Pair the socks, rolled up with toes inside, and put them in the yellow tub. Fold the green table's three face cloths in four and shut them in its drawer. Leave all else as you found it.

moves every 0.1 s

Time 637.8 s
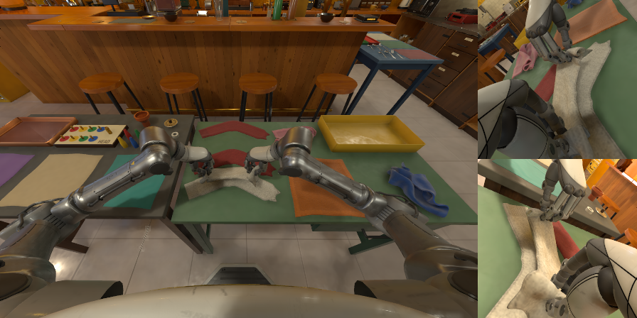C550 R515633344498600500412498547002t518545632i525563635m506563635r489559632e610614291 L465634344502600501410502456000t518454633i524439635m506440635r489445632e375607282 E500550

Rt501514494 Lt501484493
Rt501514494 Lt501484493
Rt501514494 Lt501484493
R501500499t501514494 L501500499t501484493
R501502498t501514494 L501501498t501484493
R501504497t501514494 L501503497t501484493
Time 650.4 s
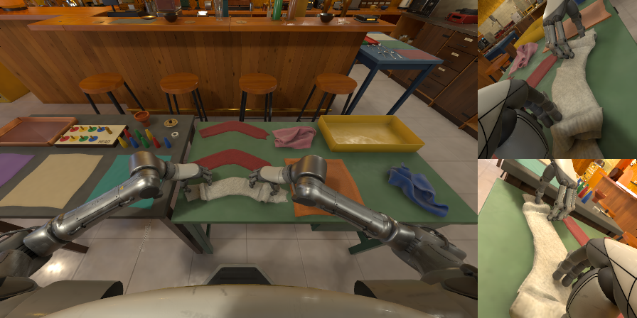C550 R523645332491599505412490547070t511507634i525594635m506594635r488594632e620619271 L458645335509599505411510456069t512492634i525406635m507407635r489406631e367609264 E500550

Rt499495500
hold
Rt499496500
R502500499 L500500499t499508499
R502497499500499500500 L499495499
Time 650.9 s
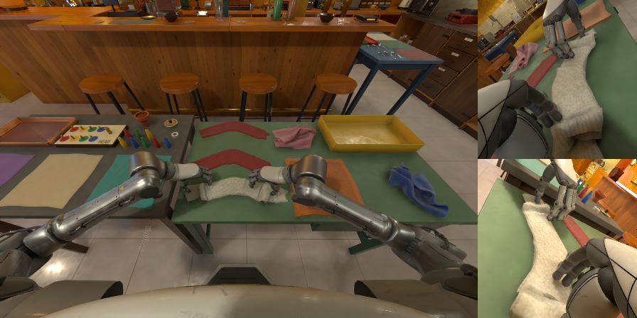C550 R523645332491600505412490547070t511507634i525594635m506594635r488594632e621618271 L458645335509599505411510456071t511494634i525406635m507407635r489406631e367609264 E500550

R502492499500498500500 L498488499
R501485499500497500500t500502500 L498480499t500498501
R501483499500496500500t500502500i500499500m500499500r500499500 L497475499t501493501
R501485499499495500500t501504500 L495473499t501492501
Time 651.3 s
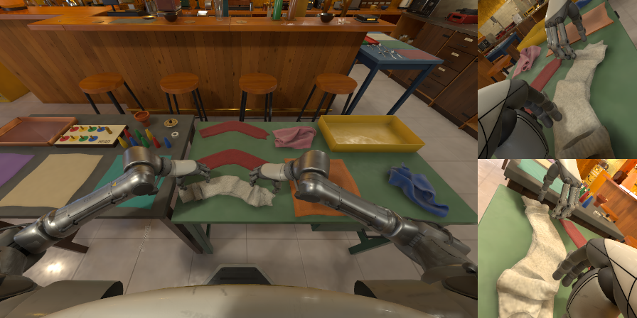C550 R524640331492600504410491543072t511505634i525593635m506594635r488594632e622615274 L457638335510599505411511456074t511497634i525406635m507407635r489406631e365605266 E500550

R502490499499494499500t501504500i500497500m500496500r500496500 L491474499500500501500
R504494498499494499500t501504500i500497500m500497500r500497500 L488475499499500502500
R508497497500493499500t501504500i500495500m500495500r500495500 L485477499
R512498495500493499500t501504500 L481478499499499502500
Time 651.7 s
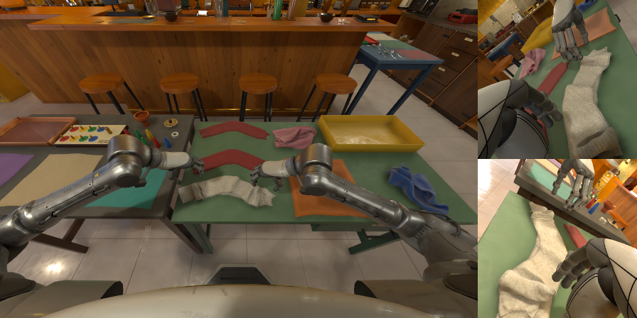C550 R525637331493600503407493535064t512509634i525590635m506590635r489590632e625610278 L452628335508600504411509456069t512492634i525406635m507407635r489406631e360596267 E500550

R515499493500492499500t501504500i500495500m500495500r500495500 L477479498499499503500
R518499492499492499500t501505500i500496500 L475480497498499503500
R519499493499493499500t501505500i500495500m500495500r500495500 L473482498e486473489
R519499493499493499500t501504500i500496500m500496500r500496500 L471484498499499502500
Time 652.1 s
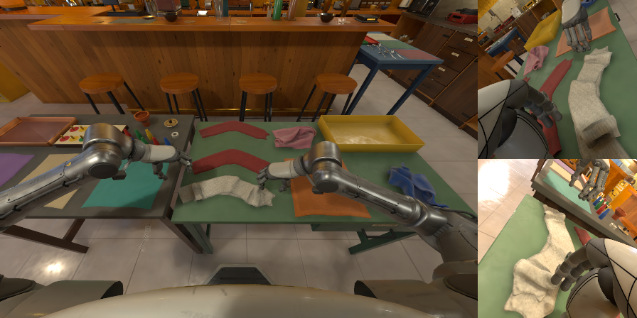C550 R532637328494600501403494525053t513515634i525584635m506584635r489585632e632603276 L441620334505600503411505454069t512492634i525406635m507407635r489406631e353585263 E500550

R519500493500492499500t501504500i500495500m500495500r500495500 L469487498499499503500
R518500494500492499500t501504500i500496500m500496500r500496500 L469490498498500503500
R517501495499493499500t501504500i500495500m500495500r500495500 L470492499498500502500
R514502497499494499500t501504500i500497500m500497500 L470495499499499502500
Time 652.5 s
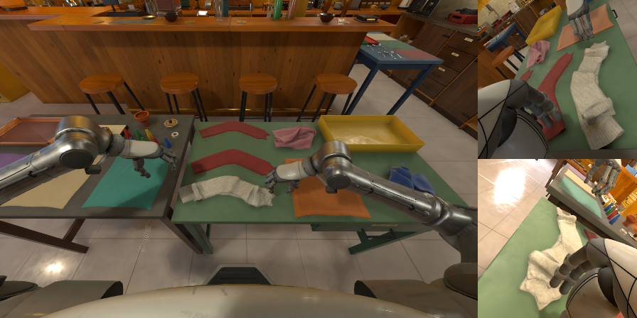C550 R539637326496600501401496514042t514520634i525578635m506578635r489579632e637596274 L428616334502600501411502454069t512492634i525406635m507407635r489406631e348573257 E500550

R511507498t501504500 L471498499499498502500
R509514499500498499500t499500500 L474499499500498501500
R507518499t500505500i500497500m500498500 L479499499500498501500
R505516499500500500500t500501500i500500501m501500500 L484499499500498501500
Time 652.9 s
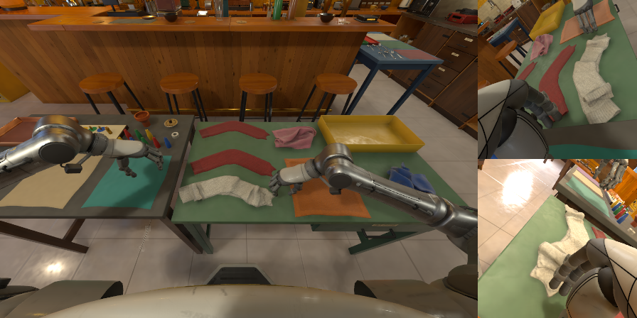C550 R543642326497600500401497510037t514523634i525576635m506576635r489577632e638595272 L417616334500600500413501451069t512492634i525406635m507407635r489406631e346566250 E500550

R503511499t500503500i500499500m500499500 L490499499
Rt500500501i500501500m500501500
R501501499t500501500
Rt500499500i500501500 L501500499
Rt500500499
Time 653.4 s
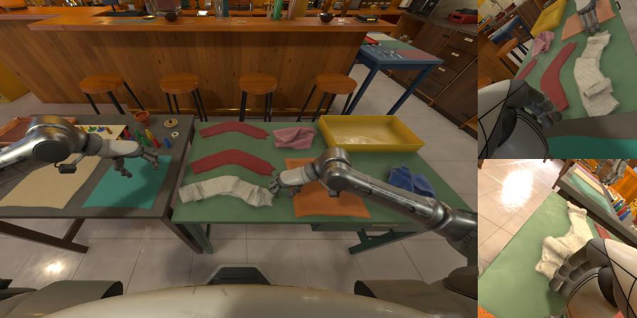C550 R543645326496600500401496510035t514525634i525576636m507577635r489577632e638596271 L414616334500600500413500450069t512492634i525406635m507407635r489406631e346565249 E500550

L501499499
hold
R500496499
R498491499500501500500
R495487500501502500500
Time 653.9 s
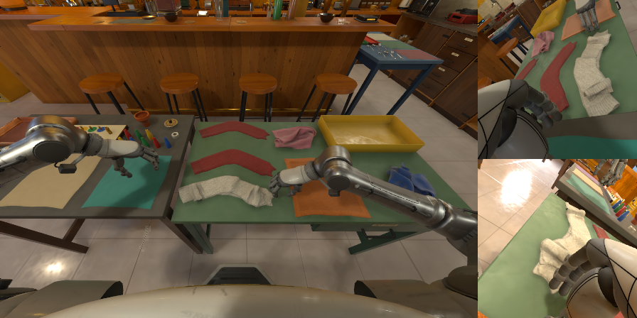C550 R543643326497600500401497511035t514525634i525576636m507577635r489577632e638596271 L414616334500600500413500450069t512492634i525406635m507407635r489406631e346565249 E500550

R492487499501503500500
R487491497501505501500
R481496494500506501500
R477500492500507501500
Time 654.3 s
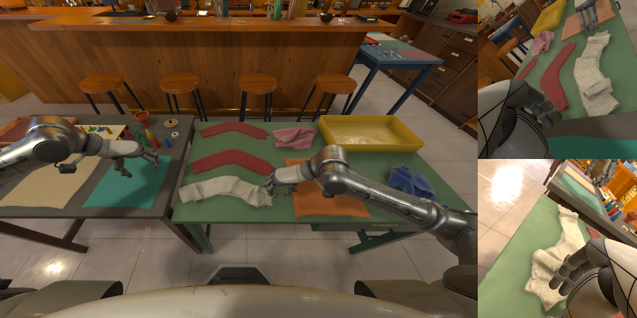C550 R536640325496600501402496519035t514525634i525576636m507577635r489577632e636599273 L414616334500600500413500450069t512492634i525406635m507407635r489406631e346565249 E500550

R476500493500507501500e482527501
R481505495501505501500e484524499
R488510497e488517499
R494512498e493511498
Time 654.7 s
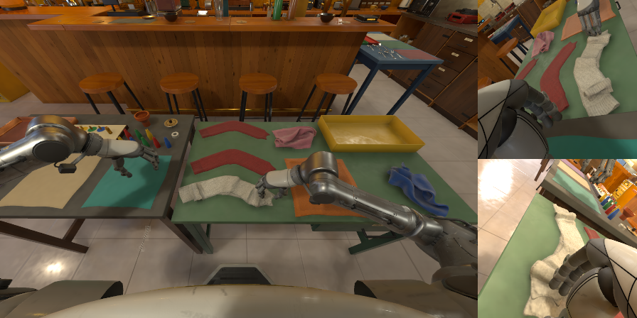C550 R529642323495600502403495524035t514525634i525576636m507577635r489577632e630608273 L414615334500600500413500450069t512492634i525406635m507407635r489406631e346565249 E500550

R497510499
R499506499
R500503499
hold
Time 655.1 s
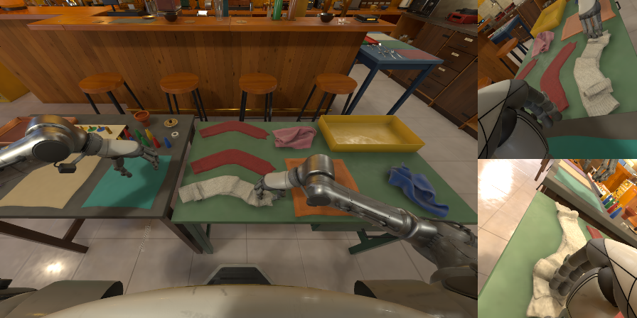C550 R528645323495600502403495524035t514525634i525576636m507577635r489577632e628610272 L414615334500600500413500450069t512492634i525406635m507407635r489406631e346565249 E500550

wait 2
R501500499
R501501499
hold
R501501499
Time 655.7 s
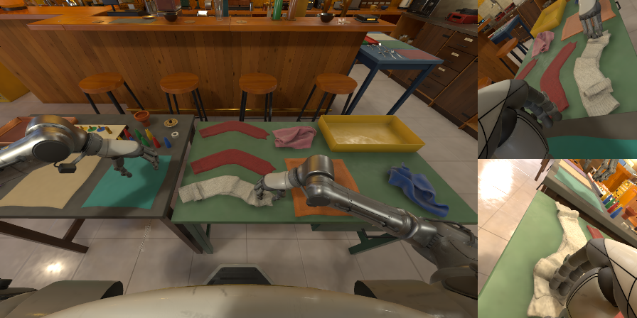C550 R528645323495600502403495524035t514525634i525576636m507577635r489577632e628610272 L414615334500600500413500450069t512492634i525406635m507407635r489406631e346565249 E500550

R501501499
R501501499
R501501499
hold
R501501499
hold
R501502499
hold
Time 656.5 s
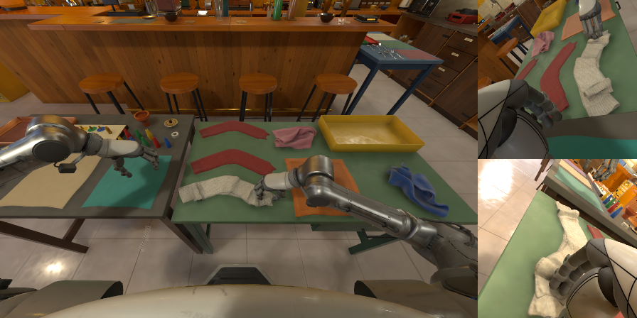C550 R528646323495600502403495524035t514525634i525576635m507577635r489577632e628610271 L414615334500600500413500450069t512492634i525406635m507407635r489406631e346565249 E500550

Ri500501500
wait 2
Rm500500501
hold
R500501500t500501500i500499500m500499500r500499500
R500502500t500503500i500498500r500495500
R499502500t500499500i500499500m500499500r500498500
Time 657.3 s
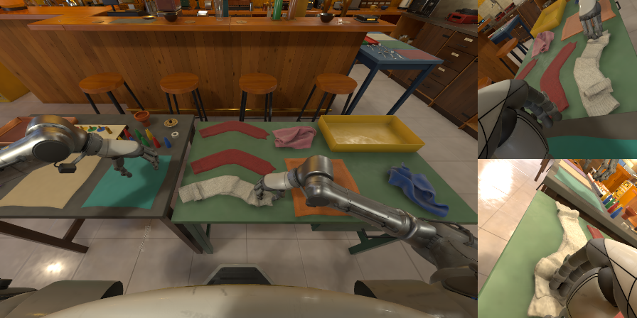C550 R528646323495600502403494524033t515526634i525575635m506575635r489574632e628610272 L414615334500600500413500450069t512492634i525406635m507407635r489406631e346565249 E500550

Rt500502500i500498500m500498500r500499500
R499501500t500503500m500499500r500497500
Rt501510498i500496499m500499499
R499501500t501511498i499494499m500498500r500496500
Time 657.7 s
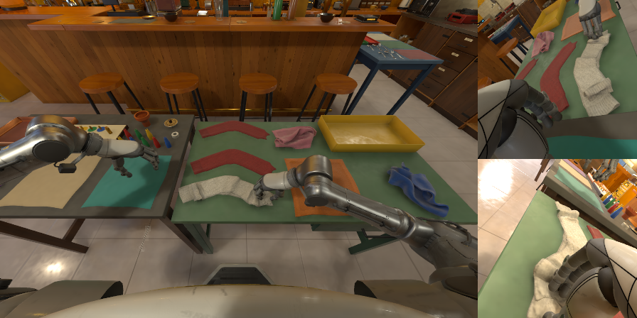C550 R527646323495600502403494524024t516532633i525572635m506573634r489571632e628611272 L414615334500600500413500450069t512492634i525406635m507407635r489406631e346565249 E500550

R499501499t501513497i499492499m500496500r500497500
R499501499t499495502i500501501m500500501r500499500
R499501500t499495502i501501501m500498501
Rt499496502m500501501r500497500
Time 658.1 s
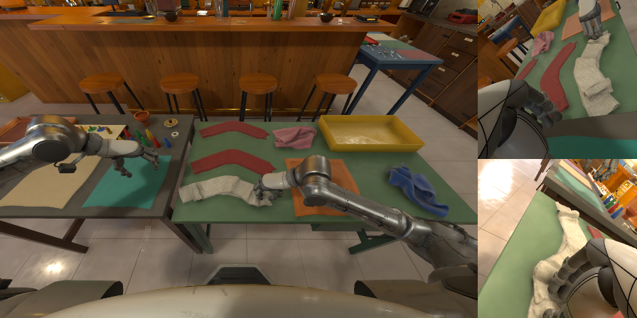C550 R526646323495600502403494524020t516533634i525568635m506570634r489569632e627611273 L414615334500600500413500450069t512492634i525406635m507407635r489406631e346565249 E500550

R499501500t500498501i500502501r500499500
R499501500t500501501i500499501m500499501r500498500
R499501500t500501500i500501501m500501501r500498500
R499501500t501507499i500498500m500499500r500497500
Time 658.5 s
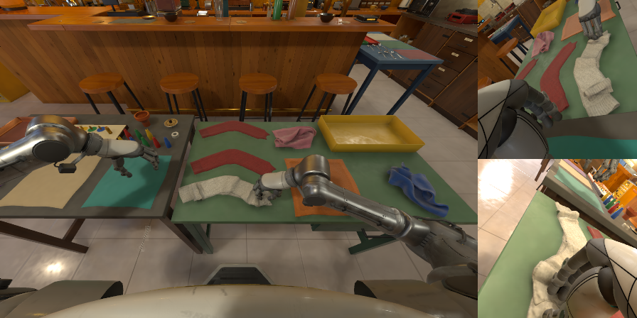C550 R526646324495600502403495524018t516533634i524567635m506569635r489566632e626612273 L414615334500600500413500450069t512492634i525406635m507407635r489406631e346565249 E500550

R499501500t500503500m500499500
R499501500t501503500i500497500m500496500r500498500
R499501501m500497501
Rt500503500i501497501m500497501r500498500
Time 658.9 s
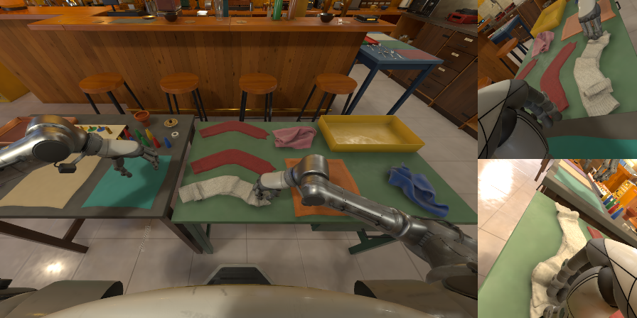C550 R525646324495600502403495524011t516537634i524563635m506565635r489564632e626612274 L414615334500600500413500450069t512492634i525406635m507407635r489406631e346565249 E500550

R499501500t500501500i500501500m500501500r500497500
Rt500506499i500498500m500499500r500496500
Rt500501500i500499500r500498500
R500501500t500502500i500498501m500497501
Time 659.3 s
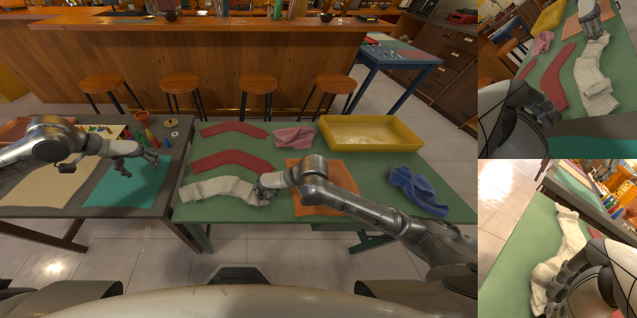C550 R524646324495600502403495524006t517540634i525561635m506563635r489561632e625612274 L414615334500600500413500450069t512492634i525406635m507407635r489406631e346565249 E500550

Rt500501500i500500499m500501500r500498500
Rt501509497i500496498m500499499r500497500
Rt500501500i500500501m500498500r500501500
R501502500t500503499i500499500m500499500r500499500
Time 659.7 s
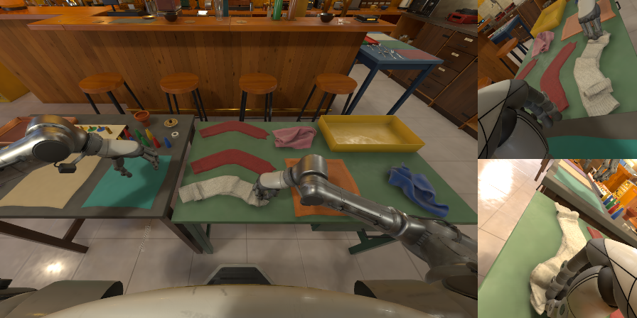C550 R524646324495600502403495524001t517543633i525559635m506561635r489559632e625612274 L414615334500600500413500450069t512492634i525406635m507407635r489406631e346565249 E500550

Rt500507498i499496499m500498500r500498500
Rt500499501i500499501m500499501r500496500
Rt500500502i500498501m500497501r500494500
Rt500499502i501497501m500497501r500494500
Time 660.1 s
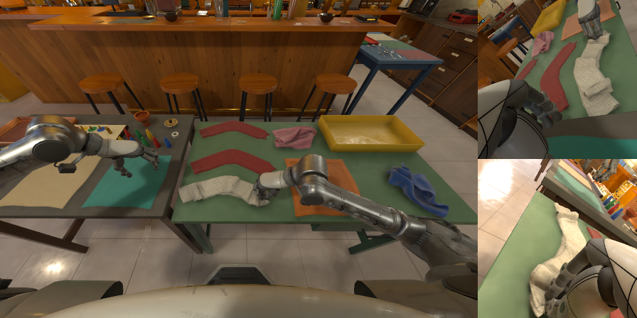C550 R524646324495600502403494524000t517544634i524557635m506559635r489554632e625612274 L414615334500600500413500450069t512492634i525406635m507407635r489406631e346565249 E500550

Rt500503501i500495500m500496501
Rt501505500i500495499m500495500
Rt501506500i500495499m500495500
R502503499m500494500
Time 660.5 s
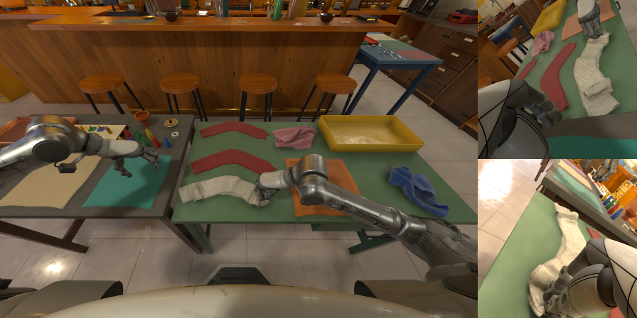C550 R524645324495600502403494524000t518545636i526555636m506555636r489551632e625612275 L414615334500600500413500450069t512492634i525406635m507407635r489406631e346565249 E500550

R502502499t501510497i498494498m500498499
Rt502518494i497490496m500495497
Rt503523492i496487495m500495497
Rt502522492
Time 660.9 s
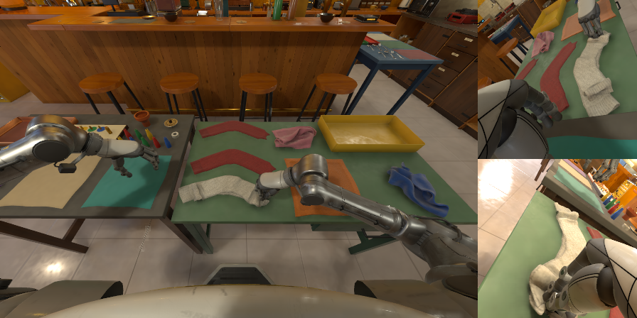C550 R524646324495600502403495524000t518548635i526555636m507551634r489551632e625612274 L414615334500600500413500450069t512492634i525406635m507407635r489406631e346565249 E500550

Rt502521492
Rt502520492
R500499499t502520492
Rt502520492
R500499500499500499500t502520492
R500497500499500498500t502520493
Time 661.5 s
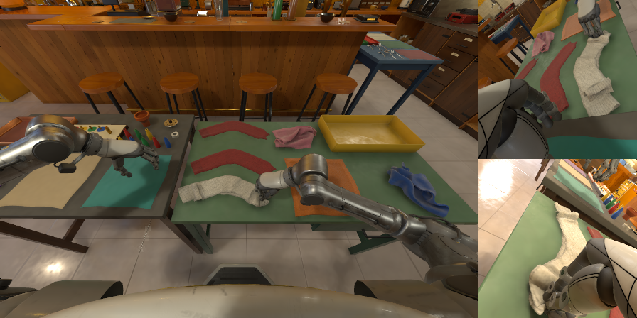C550 R524645324496600501403495524000t518548635i526555636m507551634r489551632e625612275 L414615334500600500413500450069t512492634i525406635m507407635r489406631e346565249 E500550

R499494500499500498500t502520493
R499491500499500497500t502520493
R499490500499500497500t502520492
R499491500499500497500t502520492
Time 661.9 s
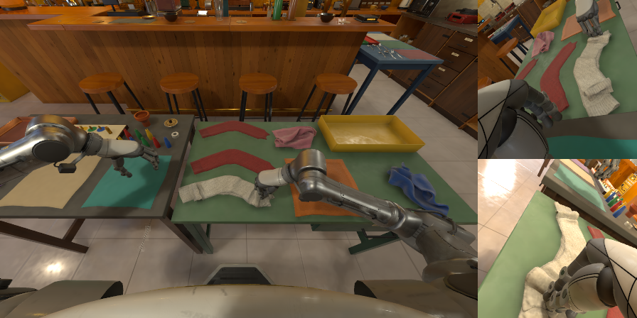C550 R524642324500600500403500524000t518549635i526555636m507551634r489551632e624611279 L414615334500600500413500450069t512492634i525406635m507407635r489406631e346565249 E500550

R499491499499500497500t502520492
R499492499499500497500t502520492
R499494500t502520493
R500496500500500498500t500498499i499499499m500504501r500504500
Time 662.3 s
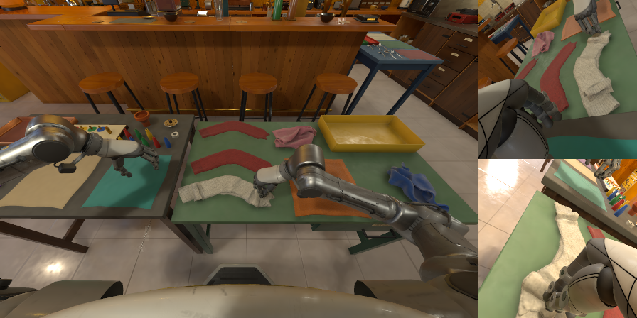C550 R523639324503600498403504524000t518548635i526555636m507551634r489551632e623609283 L414615334500600500413500450069t512492634i525406635m507407635r489406631e346565249 E500550

R500497499t500498499
hold
Rt500501499m500502501
R501499500t500503499i499497499
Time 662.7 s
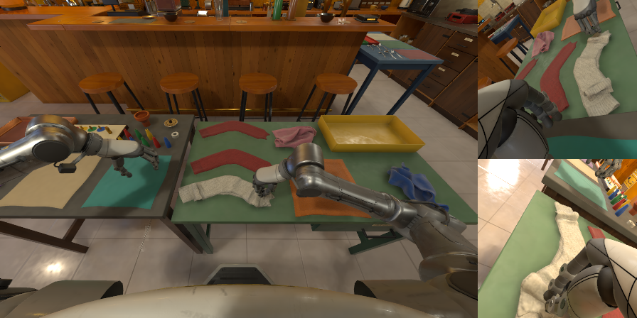C550 R523639324505600499403505524000t518546634i526556636m506552634r489555632e622609284 L414615334500600500413500450069t512492634i525406635m507407635r489406631e346565249 E500550

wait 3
Rt500502499
Rt500501499i499498499m500502501
Rt499497500i500502500m500506502r500504500
R500500500500500501500i500501500m500505501r500503500
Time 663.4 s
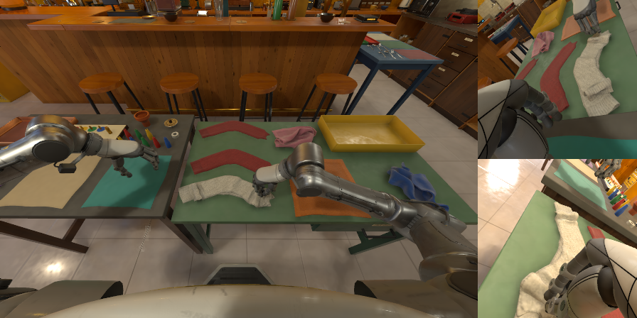C550 R523639324505600499403505524000t518545634i525557636m506556635r489557632e622609285 L414615334500600500413500450069t512492634i525406635m507407635r489406631e346565249 E500550

R500500501500501501500t499494500i500505500m500507501r500505500
R499499501500501501500t500497500i500502500m500502500r500502500
Rt499495500i500504500m500504500r500504500
R499499500t500499500i500501500m500502500r500502500
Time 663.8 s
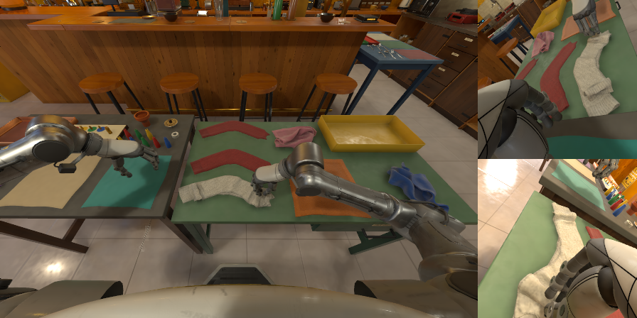C550 R522639325504600498403504525005t517540634i525561636m506561635r489561632e622609285 L414615334500600500413500450069t512492634i525406635m507407635r489406631e346565249 E500550

R500500500501501501500t499496500i500504500m500505500r500505500
R500500500t500499500i500501500m500502500r500502500
R500500500500501501500t499496500i500504500m500504500r500504500
Rt500499500i500501500m500501500r500501500
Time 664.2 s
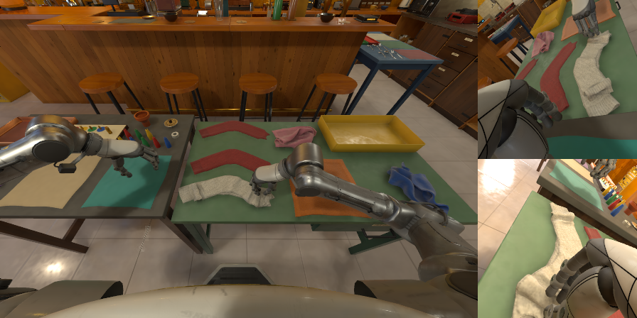C550 R522639325503600499404503526011t516537634i525564636m506565635r489565632e621610284 L414615334500600500413500450069t512492634i525406635m507407635r489406631e346565249 E500550

R500499500500501501500t499496500i500505500m500504500r500504500
R500499500t500499500i500501500m500501500r500501500
R500500500501500501500t499496500i500504500m500504500r500504500
R500500500501500501500t500499500i500501500m500501500r500501500
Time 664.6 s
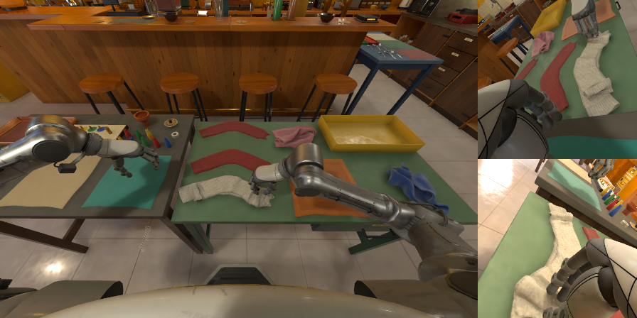C550 R521639326501600499404502527018t516534634i525567636m506568635r489568632e621610284 L414615334500600500413500450069t512492634i525406635m507407635r489406631e346565249 E500550

R500500500500501501500t499496500i500504500m500504500r500504500
R500499500500501501500t500499500i500501500m500501500r500501500
Rt499496500i500504500m500504500r500504500
R500499499501501501500t500499500i500501500m500501500r500501500
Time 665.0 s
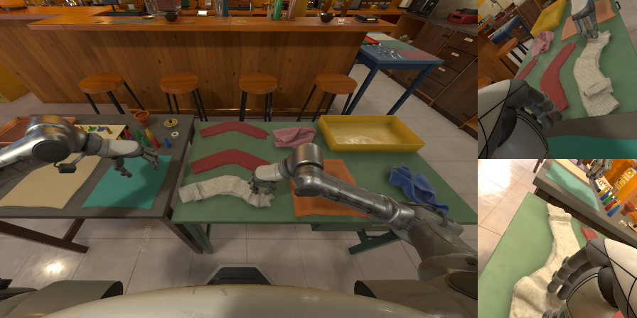C550 R521639326501600499404501528024t515531634i525571636m506571635r489572632e621610283 L414615334500600500413500450069t512492634i525406635m507407635r489406631e346565249 E500550

Rt499496500i500504500m500504500r500504500
Rt500499500i500501500m500501500r500501500
R501500500500500501500t499496500i500504500m500504500r500504500
R500500500500501501500t500499500i500501500m500501500r500501500
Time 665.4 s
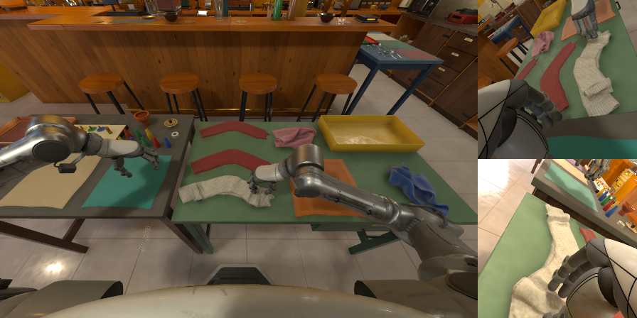C550 R521639326499600500404499529030t515528634i525574636m506574635r489575632e621611283 L414615334500600500413500450069t512492634i525406635m507407635r489406631e346565249 E500550

R501500500500501501500t499496500i500504500m500504500r500504500
Rt500499500i500501500m500501500r500501500
R501500499500501501500t499496500i499504500m500503500r500504500
Rt500499500i499501500m500501500r500500499
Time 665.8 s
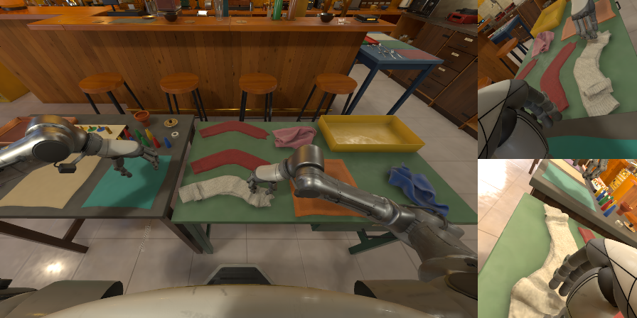C550 R521639326498600500405498530036t514525634i525577636m506577635r489578632e621611282 L414615334500600500413500450069t512492634i525406635m507407635r489406631e346565249 E500550

R500499499501501501500t499496500i500504500m500504500r500503500
R501499500t500499500i500501500m500501500r500501500
R501501500t499496500i500503500m500503500r500504500
R501504499t499494500i500506500m500506500r500506500
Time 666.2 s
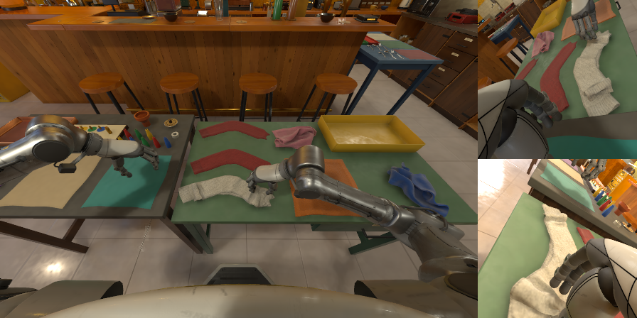C550 R521639327498600500405498531042t514522634i525580636m506580636r488581631e621612281 L414615334500600500413500450069t512492634i525406635m507407635r489406631e346565249 E500550

R501508499t498491500i500509500m500509500r500509500
R501511499t498489500i500511500m500511500r500511500
R501511499t498489500i500511500m500511500r500511500
R501509499t498489500i500511500m500511500r500511500
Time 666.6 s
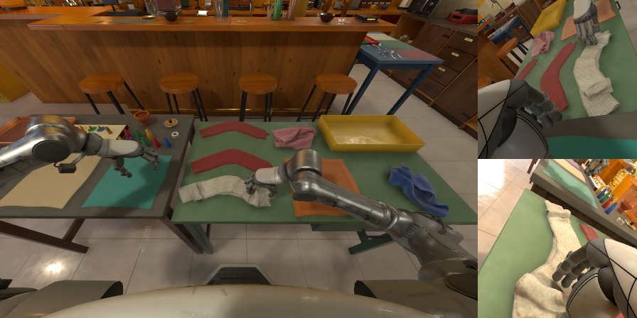C550 R521643326498600500405498531068t512509634i525594636m506594636r488594632e621614279 L414615334500600500413500450069t512492634i525406635m507407635r489406631e346565249 E500550

Rt499492500i500508500m500508500r500508500
R501501499
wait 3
R501500499
R501501499
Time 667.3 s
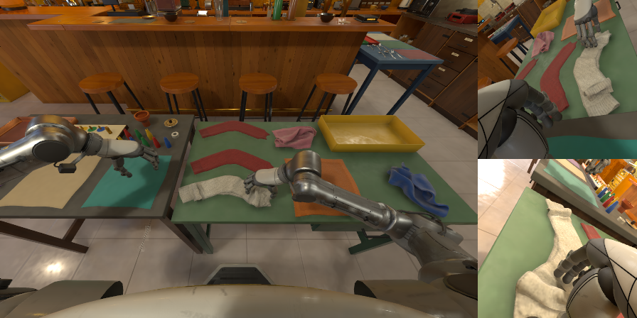C550 R521644326498600500405498531081t511503634i525600636m506600636r488600632e621614279 L414615334500600500413500450069t512492634i525406635m507407635r489406631e346565249 E500550

R501502499
R500502499
R500502499
hold
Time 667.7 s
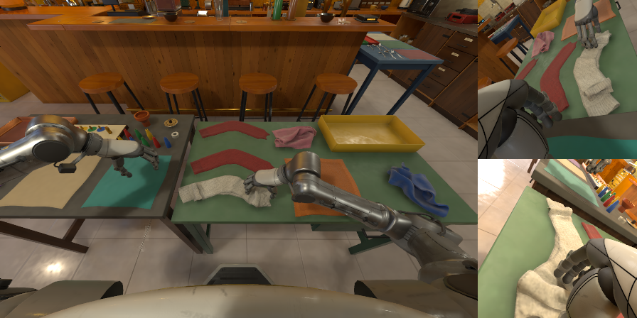C550 R521645326498600500405498531081t511503634i525600636m506600636r488600632e621614278 L414615334500600500413500450069t512492634i525406635m507407635r489406631e346565249 E500550

R501501499
hold
R501501499
R501501499
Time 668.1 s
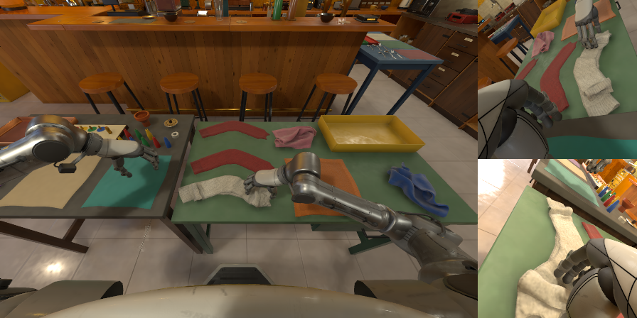C550 R521646326497600501405497531081t511503634i525600636m506600636r488600632e621615278 L414615334500600500413500450069t512492634i525406635m507407635r489406631e346565249 E500550

R501502499
hold
Ri500500499
hold
Rm500501500
hold
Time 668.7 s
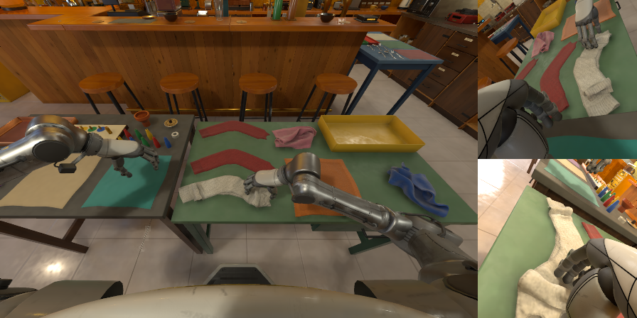C550 R521646326497600501405497531081t511503634i525600635m506600635r488600632e621615278 L414615334500600500413500450069t512492634i525406635m507407635r489406631e346565249 E500550

hold
Rt500500499
R501502500
Ri500498500m500498500r500499500
R500502499t500502500i500497500m500499500r500497500
R499502500t501503500i500496500m500498500r500499500
Ri500497501m500499501r500496500
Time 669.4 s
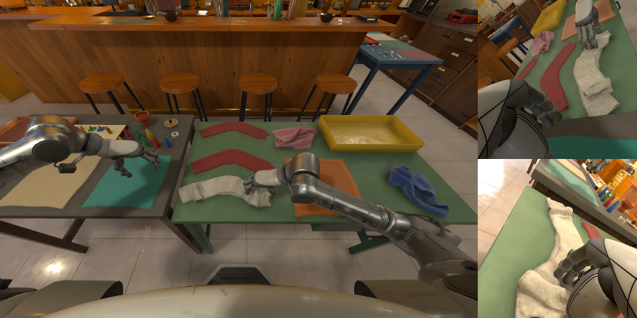C550 R520646327497600501405497531077t511504633i525597635m507597635r488598632e620615278 L414615334500600500413500450069t512492634i525406635m507407635r489406631e346565249 E500550

R499502500t501508501i500495501m500498501r500494500
R499502500t500503501i500496501r500499500
R499502500t501505500i500495500m500496500r500499500
R499502500m500495500r500497500
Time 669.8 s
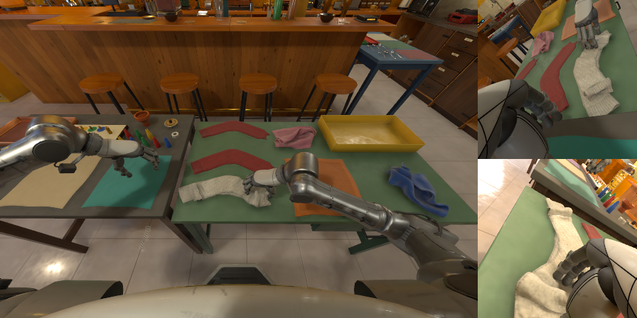C550 R519646327497600501405497531069t512509634i525594636m507594635r488595632e620615279 L414615334500600500413500450069t512492634i525406635m507407635r489406631e346565249 E500550

R499502500i500496500m500495500
Rt501504500i500495500m500495500r500495500
R500502500t500505500i500498500m500499500r500495500
R499502500t501510500i500495500m500498500r500495500
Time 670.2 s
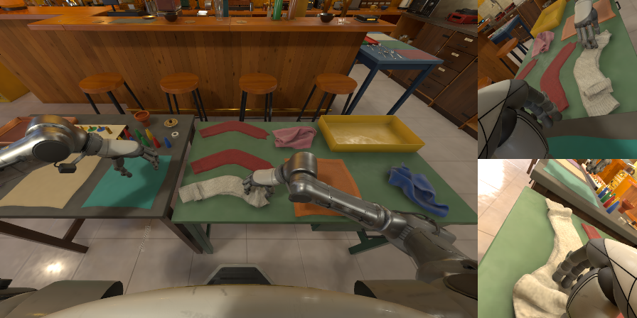C550 R518646327497600501405497531061t512513634i525591635m507590635r489588632e619616279 L414615334500600500413500450069t512492634i525406635m507407635r489406631e346565249 E500550

Rt500502500i500498500m500498500r500498500
R499502500t500503500i500495500m500496501r500497500
R499502500t500503500i500495500m500496501r500496500
R499502500i500495500m500496500r500496500
